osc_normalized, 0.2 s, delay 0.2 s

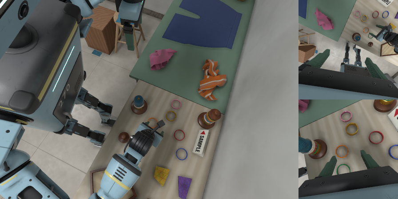R 457 -60 880, 21 49 -84, 91 -41 -1, 75. L 330 156 1258, 0 0 -100, 0 -100 0, 110. Base. Camera 434 -230 1641, -4 39 -92, 98 18 4

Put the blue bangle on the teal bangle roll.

[0.253, -0.136, -0.003, 0.051, -0.015, 0.040, -0.36, 0.000, 0.000, 0.000, 0.000, 0.000, 0.000, -1.00, 0.000, 0.000, 0.000]
